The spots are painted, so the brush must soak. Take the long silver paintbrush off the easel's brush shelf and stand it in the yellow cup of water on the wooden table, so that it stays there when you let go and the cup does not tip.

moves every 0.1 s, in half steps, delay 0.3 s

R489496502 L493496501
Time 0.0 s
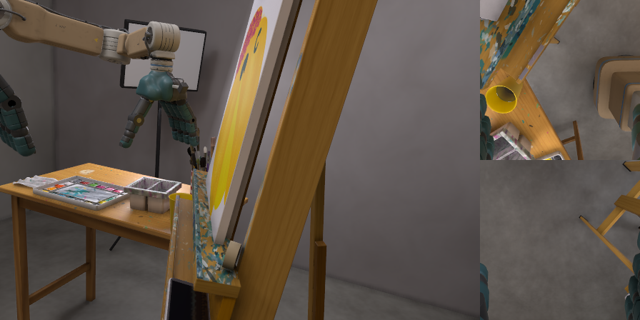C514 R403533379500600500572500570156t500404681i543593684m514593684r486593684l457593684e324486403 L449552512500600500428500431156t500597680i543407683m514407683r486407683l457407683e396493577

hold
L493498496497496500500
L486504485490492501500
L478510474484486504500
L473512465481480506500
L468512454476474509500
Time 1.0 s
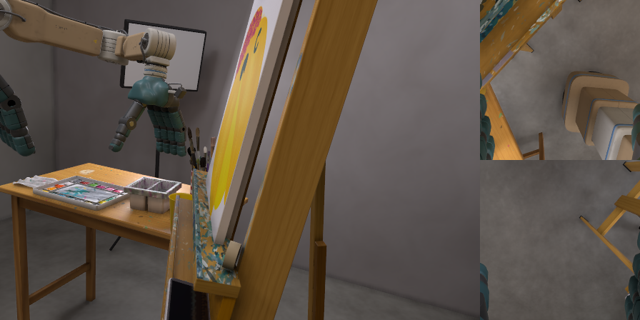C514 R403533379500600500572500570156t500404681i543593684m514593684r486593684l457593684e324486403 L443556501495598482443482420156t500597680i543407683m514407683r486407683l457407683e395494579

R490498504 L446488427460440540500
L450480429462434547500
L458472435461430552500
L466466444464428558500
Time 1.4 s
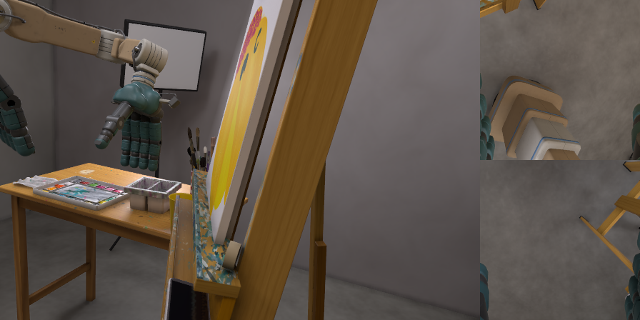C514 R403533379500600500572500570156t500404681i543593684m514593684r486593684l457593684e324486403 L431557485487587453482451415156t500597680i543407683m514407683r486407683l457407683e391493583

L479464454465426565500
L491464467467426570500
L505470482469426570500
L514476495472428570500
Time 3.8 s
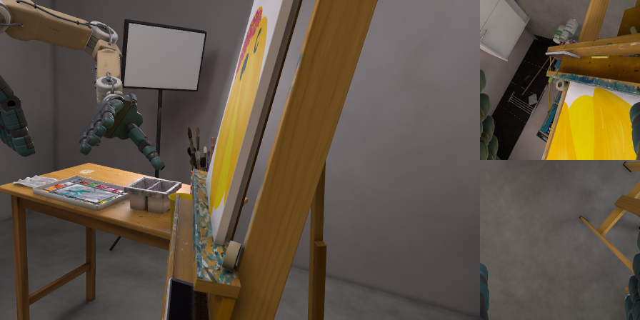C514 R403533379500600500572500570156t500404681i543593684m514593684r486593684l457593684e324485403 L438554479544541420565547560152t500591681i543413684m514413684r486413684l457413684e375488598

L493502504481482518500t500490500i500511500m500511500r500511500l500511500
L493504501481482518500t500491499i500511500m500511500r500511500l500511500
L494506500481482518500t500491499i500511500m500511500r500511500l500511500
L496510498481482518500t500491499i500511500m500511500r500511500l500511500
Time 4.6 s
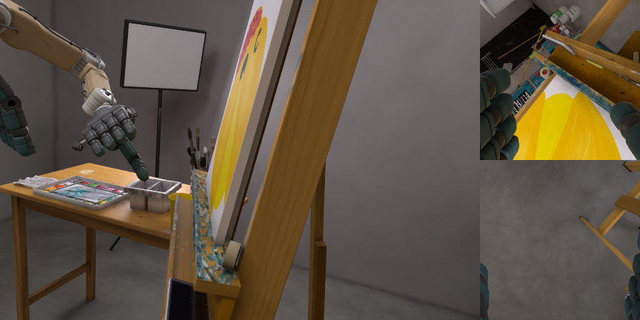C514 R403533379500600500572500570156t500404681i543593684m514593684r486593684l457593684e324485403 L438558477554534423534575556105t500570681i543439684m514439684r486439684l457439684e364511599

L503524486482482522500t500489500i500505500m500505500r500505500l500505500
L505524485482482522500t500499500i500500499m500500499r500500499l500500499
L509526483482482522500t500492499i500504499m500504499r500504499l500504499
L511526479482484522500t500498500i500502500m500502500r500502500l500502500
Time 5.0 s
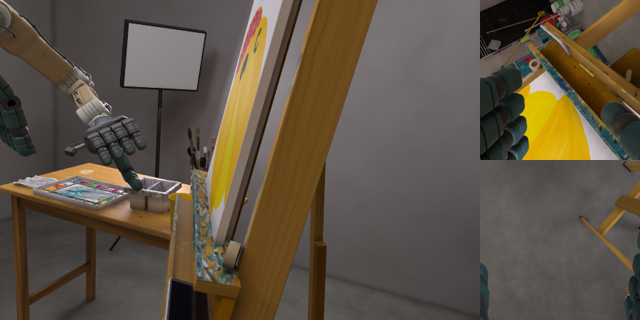C514 R403533379500600500572500570156t500404681i543593684m514593684r486593684l457593684e324485403 L439564475559532426513586548082t500559681i543451684m514451684r486451684l457451684e356527594

L512530478482484522500t500495500
L514530476482484522500t500498500
L516532474482484522500t500488499i500505500m500505500r500505500l500505500
L519534471482484522500t500497500i500501500m500501500r500501500l500501500
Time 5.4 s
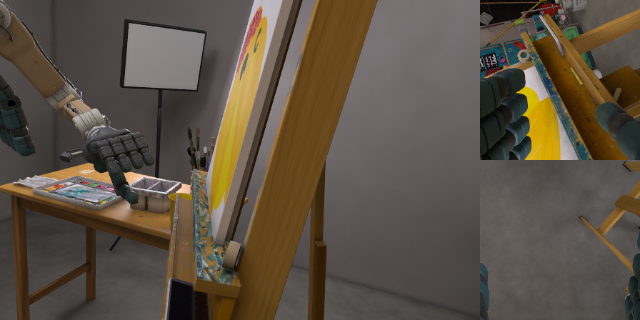C514 R403533379500600500572500570156t500404681i543593684m514593684r486593684l457593684e324485403 L442571470563533430492593536074t500554680i543453683m514453683r486453683l457453683e350541584

L521536470484482524500i500499500m500499500r500499500l500499500
L522536465484482524500i500498500m500498500r500498500l500498500
L525536463484484521500
L530540459484484521500
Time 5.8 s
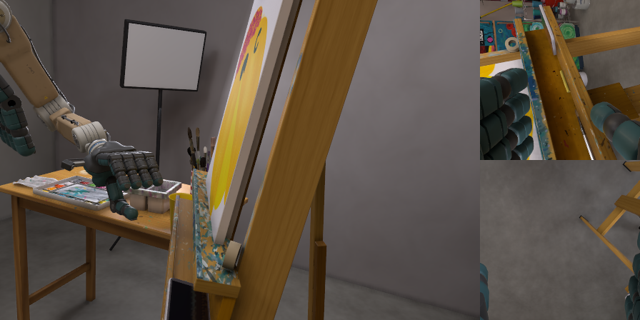C514 R403533379500600500572500570156t500404681i543593684m514593684r486593684l457593684e325485403 L447580464566535433471594520066t500548680i543456684m514456684r486456684l457456684e348551572

L534542454484482521500
L537538452485484519500
L537534452488488517500
L535526459494492511500
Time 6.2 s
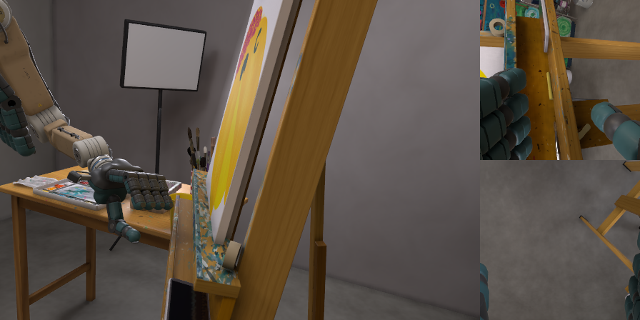C514 R403533379500600500572500570156t500404681i543593684m514593684r486593684l457593684e325485403 L454589455568538437454589504069t500549680i543454684m514454684r486454684l457454684e349558558

L531516468497494506500
L525508477497496503500
L516502485
L506498495
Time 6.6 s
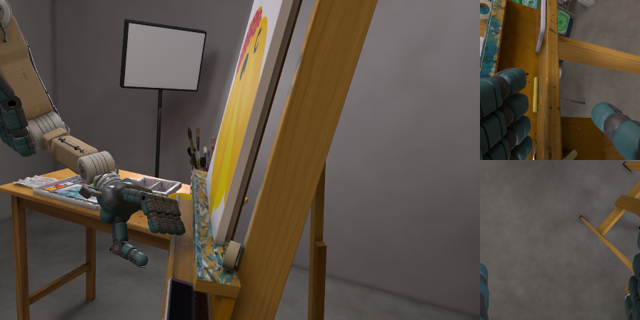C514 R403533379500600500572500570156t500404681i543593684m514593684r486593684l457593684e325485403 L463597445569541440445583493069t500549680i543454684m514454684r486454684l457454684e355561543

hold
hold
hold
hold
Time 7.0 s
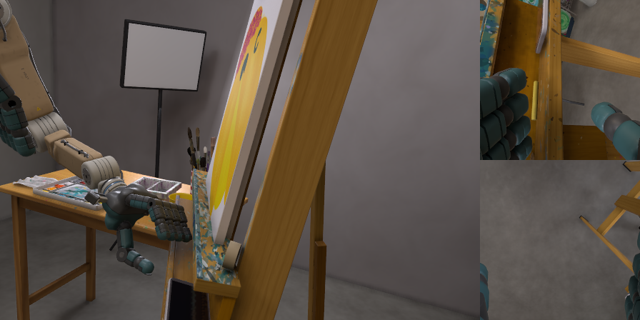C514 R403533379500600500572500570156t500404681i543593684m514593684r486593684l457593684e324485403 L466598442569541440444582491069t500549680i543454684m514454684r486454684l457454684e359561537

hold
L494492500
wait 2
L496496501
hold
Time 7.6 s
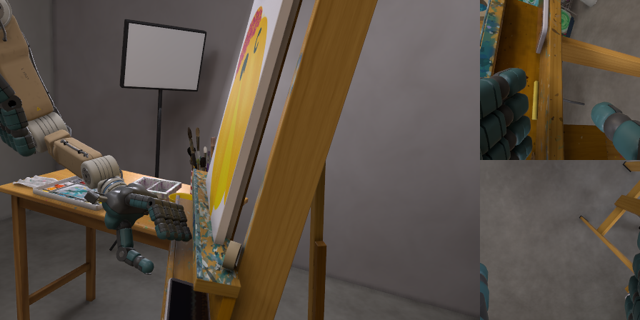C514 R403533379500600500572500570156t500404681i543593684m514593684r486593684l457593684e324485403 L466598442569541440444582491069t500549680i543454684m514454684r486454684l457454684e358561538

hold
L500498500
L503502500
L504504499
L504504499
L504502499
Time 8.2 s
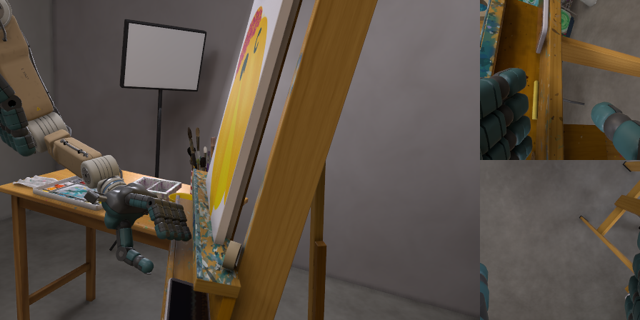C514 R403533379500600500572500570156t500404681i543593684m514593684r486593684l457593684e325485403 L466598442569541440444582491069t500549680i543454684m514454684r486454684l457454684e359561538

L504502499
L504502499
L504504499
L504504499
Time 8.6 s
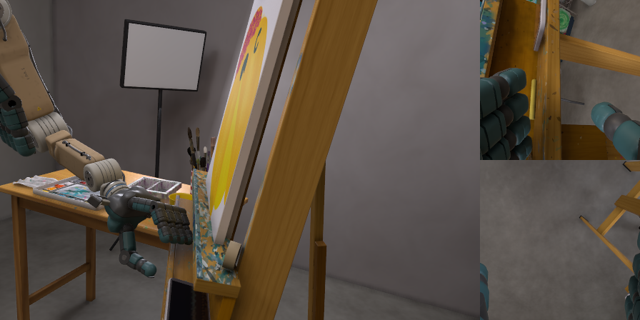C514 R403533379500600500572500570156t500404681i543593684m514593684r486593684l457593684e324485403 L468600442569541440444582491069t500549680i543454684m514454684r486454684l457454684e360560537

L503502500
L504502502501500501500
L506502500
L506502500
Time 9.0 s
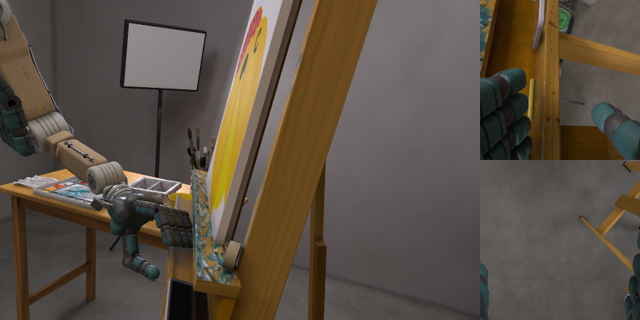C514 R403533379500600500572500570156t500404681i543593684m514593684r486593684l457593684e324485403 L470602441569541440444582491069t500549680i543454684m514454684r486454684l457454684e361560535

L506502500
L506500500
L506500500
L507498502
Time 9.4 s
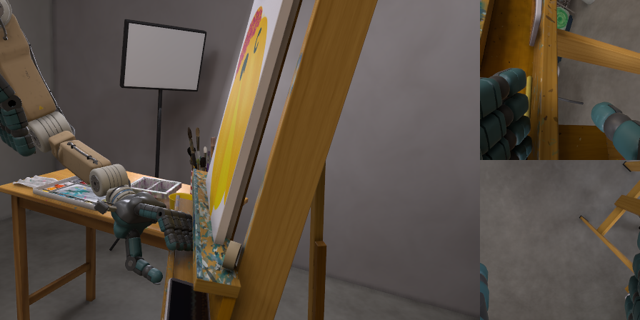C514 R403533379500600500572500570156t500404681i543593684m514593684r486593684l457593684e324485403 L472603441569542440443582492069t500549680i543454684m514454684r486454684l457454684e363559534

L507498502
L507498502
L496496501
hold
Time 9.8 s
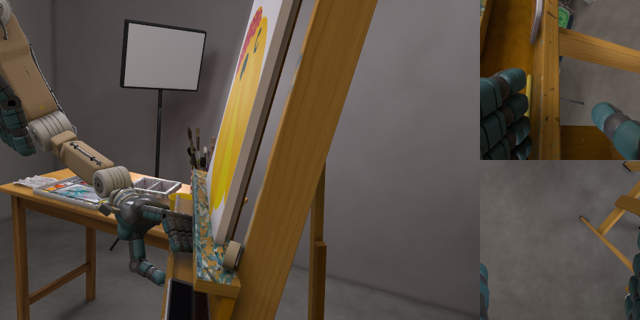C514 R403533379500600500572500570156t500404681i543593684m514593684r486593684l457593684e324485403 L474604441569541440444582492069t500549680i543454684m514454684r486454684l457454684e365559533

L496496498l500499500
hold
Ll500499500
hold
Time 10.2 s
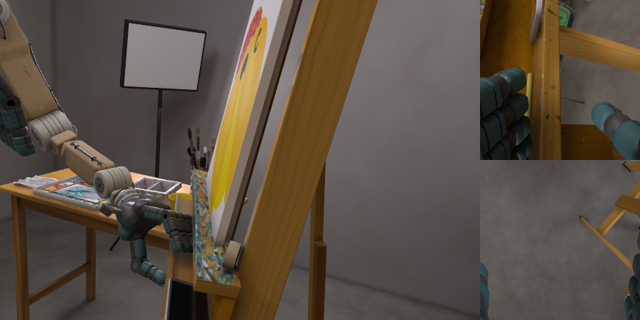C514 R403533379500600500572500570156t500404681i543593684m514593684r486593684l457593684e325485403 L474604442569541441444582492069t500549680i543454684m514454684r486454684l457454684e365558533

L497496500
L497496506
L497498511
L497498517
L495498524
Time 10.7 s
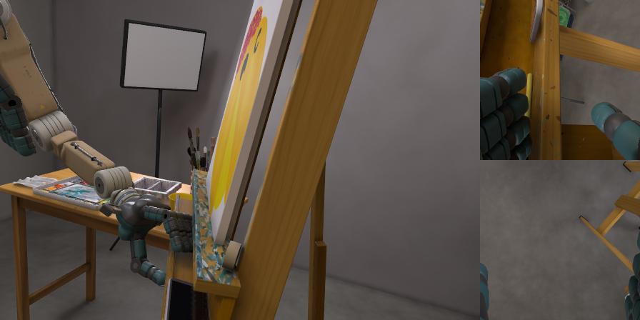C514 R403533379500600500572500570156t500404681i543593684m514593684r486593684l457593684e325485403 L474604441569541441444582492069t500549680i543454684m514454684r486454684l457454684e365558533

L495500532500500500500l500498500
L493500537
L494498541
L493498545
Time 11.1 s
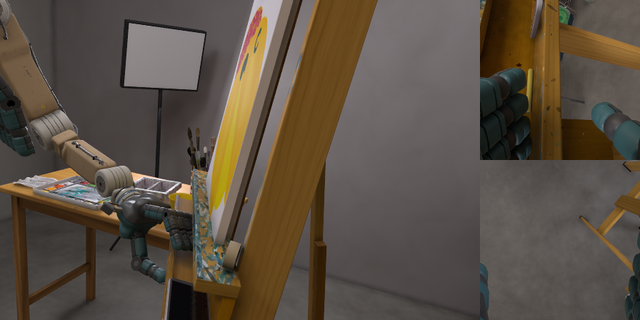C514 R403533379500600500572500570156t500404681i543593684m514593684r486593684l457593684e325485403 L474604444569541440444582492069t500549680i543454684m514454684r486454684l457454684e364558536

L493500548
L494498549
L494498549
L493498551
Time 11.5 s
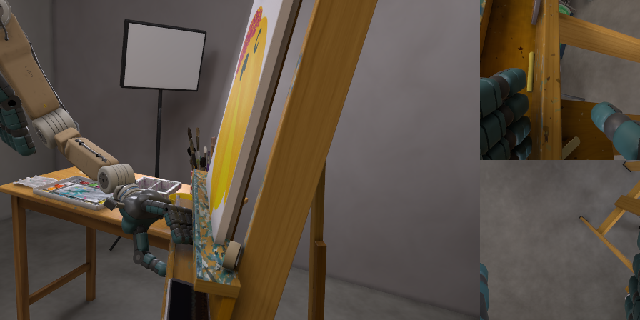C514 R403533379500600500572500570156t500404681i543593684m514593684r486593684l457593684e325485403 L473605452569541440444583492069t500549680i543454684m514454684r486454684l457454684e363558543

L493498551
L494498549
L493498548l500497500
L493498548
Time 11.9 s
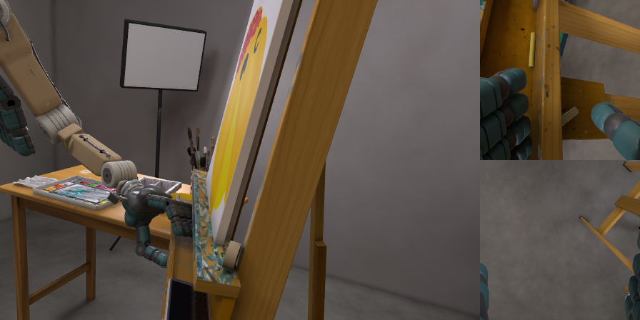C514 R403533379500600500572500570156t500404681i543593684m514593684r486593684l457593684e325485403 L472605463569541440444583492069t500549680i543454683m514454683r486454683l457454683e361556551

L494498544
L495498538
L496496534
L496496528l500496500
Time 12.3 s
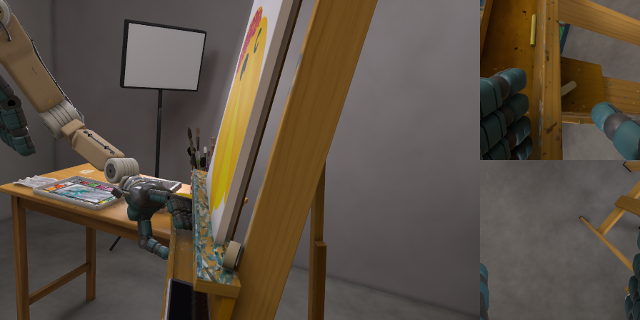C514 R403533379500600500572500570156t500404681i543593684m514593684r486593684l457593684e325485403 L471605473569541440444583492069t500549680i543454683m514454683r486454683l457454683e360553560

L496496523
L498496518
L498496513
hold
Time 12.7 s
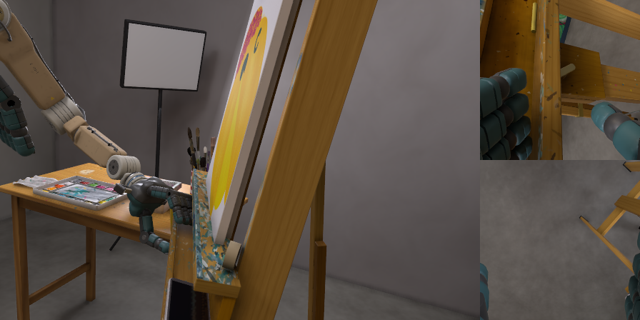C514 R403533379500600500572500570156t500404681i543593684m514593684r486593684l457593684e325484403 L470605479569541440444583492069t500549680i543454683m514454683r486454683l457454683e359551565

hold
L481484509499500501500t500497500i500503500m500503500r500503500l500501500
L465472521500502503500t500492500i500508500m500508500r500508500l500508500
L451460535500502506500t500488500i500512500m500512500r500512500l500512500
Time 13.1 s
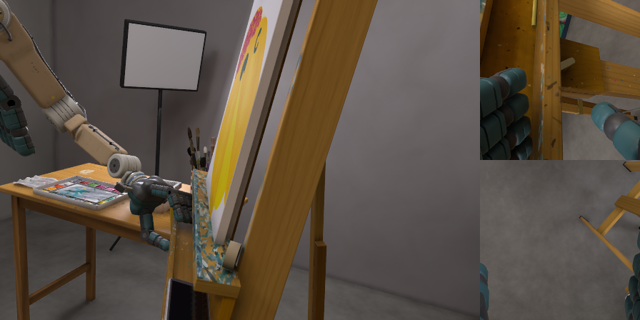C514 R403533379500600500572500570156t500404681i543593684m514593684r486593684l457593684e325484403 L469605482569541440444583492069t500549680i543455683m514455683r486455683l457455683e358550567

L442452546501502507500t500488500i500512500m500512500r500512500l500512500
L446450565505500511500t500488500i500512500m500512500r500512500l500512500
L459452582509496516500t500488500i500512500m500512500r500512500l500512500
L474464593512494519500t500487500i500512500m500512500r500512500l500512500
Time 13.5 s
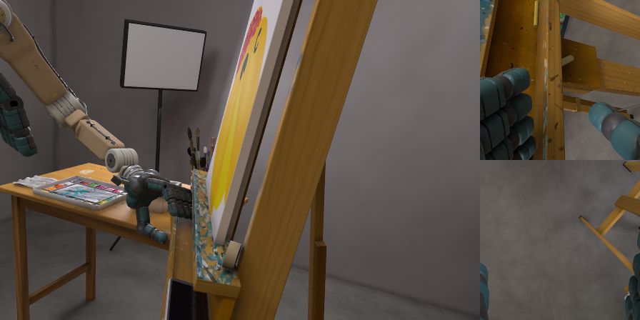C514 R403533379500600500572500570156t500404681i543593684m514593684r486593684l457593684e325485403 L464601487567543440442581493058t500544681i543460684m514460684r486460684l457460684e355546575

R494498503 L485478601515490522500t500488500i500505500m500505500r500505500l500505500
L491488604518488525500t500494500i500505500m500505500r500505500l500505500
L492492603519486526500t500494500i500503500m500503500r500503500l500503500
L495496603519484526500t500494498i500504499m500504499r500504499l500504499
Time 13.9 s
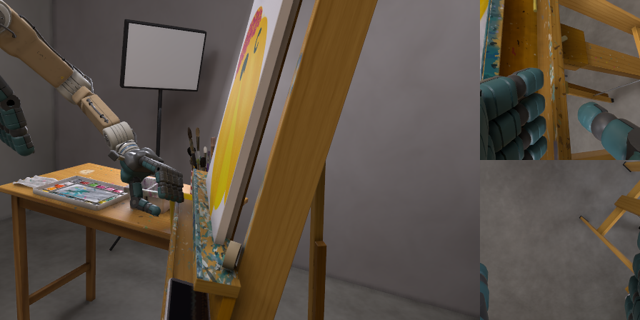C514 R402533379500600500572500570156t500404681i543593684m514593684r486593684l457593684e324485403 L456593504563554444433575497032t500532681i543474684m514474684r486474684l457474684e357526594

L495500597519484526500t500497500i500502500m500502500r500502500l500502500
L497502593522482526500t500494498i500502499m500502499r500502499l500502499
L500500588522482526500t500489496i500504499m500504499r500504499l500504499
L507498578522482523500t500500501i500500501m500500501r500500501l500500501
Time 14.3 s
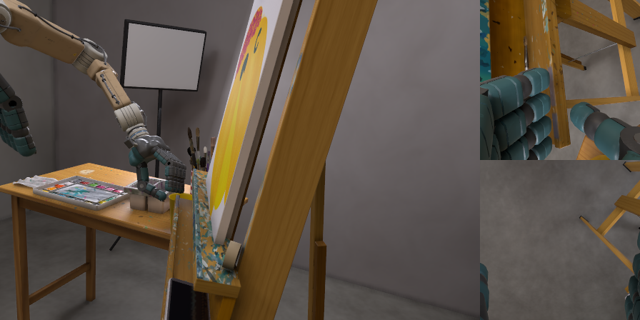C514 R403533379500600500572500570156t500404681i543593684m514593684r486593684l457593684e325484403 L455593527556572459420560498019t500525680i543479683m514479683r486479683l457479683e365501602

L516496570522480523500i500499501m500499501r500499501l500499501
L531492556522482523500t500505502
L545488540522484523500
L553490519518488519500
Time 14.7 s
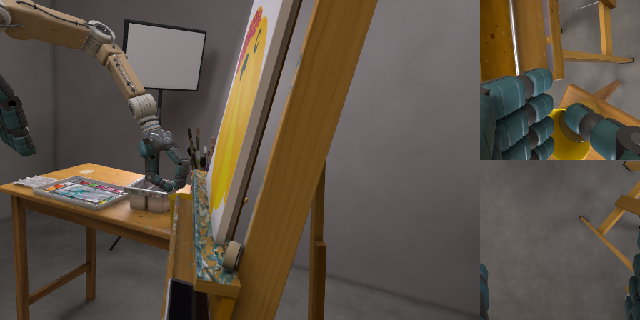C514 R403533379500600500572500570156t500404681i543593684m514593684r486593684l457593684e324485403 L457595547544587479410544495010t500518678i543482683m514482683r486482683l457482683e372487600

L555496503511490515500
L544504497507494507500
L530510497506498503500
L513506499
